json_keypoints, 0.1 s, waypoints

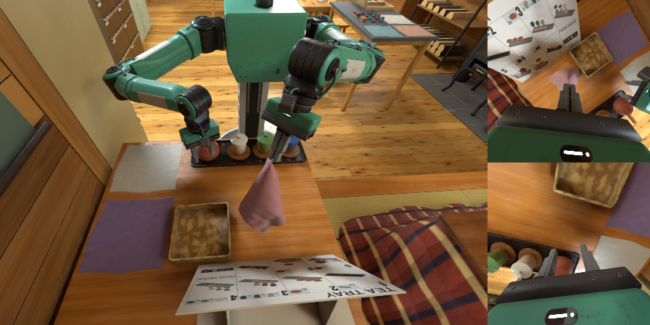R 598 -258 175, 0 1 -100, 42 -91 -1, 46. L 764 -67 343, 25 -26 -93, -70 -71 1, 2. Base. Camera 1104 -180 725, -64 7 -76, 9 100 2
{"right": {"points": [598.7, -258.7, 295.3, 584.5, -228.1, 175.5, 612.3, -288.1, 175.1]}, "left": {"points": [733.3, -35.6, 454.8, 756.0, -75.0, 343.2, 771.7, -59.3, 343.0]}, "base": [0.0, 0.0, 0.000]}

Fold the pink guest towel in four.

{"right": {"points": [599.5, -258.6, 295.4, 584.7, -227.5, 175.8, 612.0, -287.8, 175.1]}, "left": {"points": [733.9, -37.0, 455.0, 755.8, -76.4, 343.1, 772.7, -59.4, 343.0]}}
